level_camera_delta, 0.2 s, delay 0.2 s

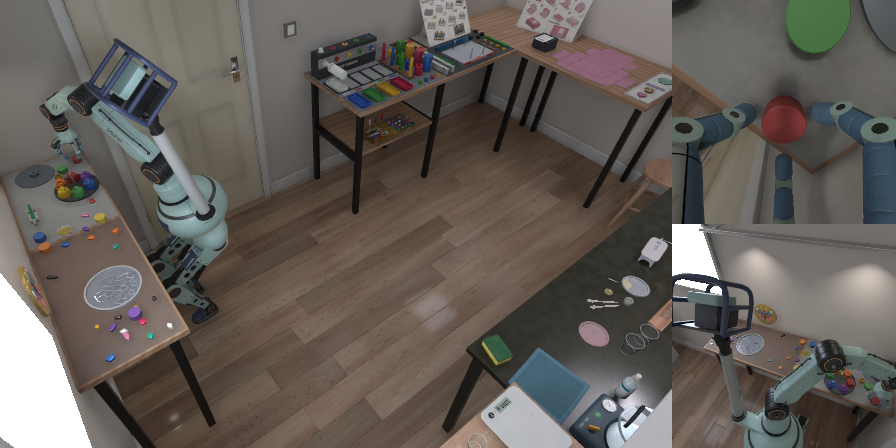R -1248 1372 1795, 0 100 0, -78 0 63, 57, tips 0 -36 146, 32 18 147, -32 18 146. Base. Camera 1411, 1 71 70, 100 -1 0

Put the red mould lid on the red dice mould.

R500516500500500500486t500507500i493497500m506497500 B500500500
